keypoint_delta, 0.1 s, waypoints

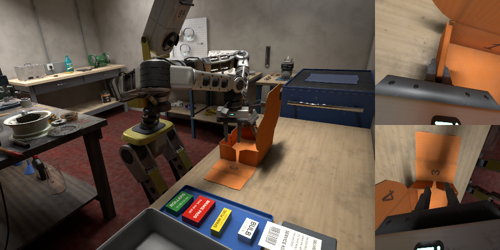R 146 382 786, 1 100 0, -97 0 24, 34. L 306 480 998, 40 88 -25, -54 0 -84, 9. Base. Camera 508, -2 37 93, 100 6 0

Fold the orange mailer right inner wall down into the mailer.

R485500480489499513512499488 L500505499501501504496501496 B500500500
